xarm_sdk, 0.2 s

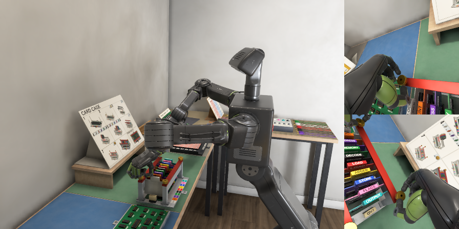R 447 -54 119, -1 1 -100, 82 57 0, 11, tips 18 28 108, 18 63 108, 6 45 62, -10 43 56, -22 42 51. L 440 200 108, 1 0 -100, -82 -57 0, 17, tips 17 -24 106, 17 -70 108, 6 -43 74, -10 -40 66, -21 -39 60. Base. Camera -8 1269 702, 27 -93 -26, -96 -29 2
right.set_servo_cartesian([447.4, -54.3, 118.5, -179.8, -0.9, 124.6])
right.set_gripper_position(97)
right.move_thumb(17.6, 27.9, 107.8)
right.move_index(17.7, 62.7, 108.3)
right.move_middle(6.5, 45.1, 62.4)
right.move_ring(-10.0, 42.6, 55.7)
right.move_little(-21.8, 41.5, 51.1)
left.set_servo_cartesian([440.1, 200.2, 107.6, -179.9, -0.4, -55.0])
left.set_gripper_position(152)
left.move_thumb(17.1, -24.3, 106.3)
left.move_index(16.8, -69.8, 107.9)
left.move_middle(6.1, -43.2, 73.9)
left.move_ring(-9.8, -40.3, 65.9)
left.move_little(-21.1, -38.6, 59.5)
base.move(0.0, 0.0, 0.0)

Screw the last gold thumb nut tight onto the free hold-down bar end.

right.set_servo_cartesian([447.2, -54.9, 116.5, -179.7, -0.9, 124.6])
right.set_gripper_position(0)
right.move_thumb(17.7, 33.1, 104.7)
right.move_index(18.5, 55.6, 105.1)
right.move_middle(6.5, 44.9, 62.6)
right.move_ring(-10.1, 42.9, 55.3)
right.move_little(-21.2, 41.2, 51.5)
left.set_servo_cartesian([440.2, 200.1, 107.8, -179.8, -0.4, -55.0])
left.set_gripper_position(150)
left.move_thumb(17.0, -24.5, 106.3)
left.move_index(16.7, -70.6, 107.9)
left.move_middle(6.1, -43.2, 73.6)
left.move_ring(-9.8, -40.3, 66.0)
left.move_little(-20.9, -38.7, 59.6)
base.move(0.1, 0.2, 0.0)
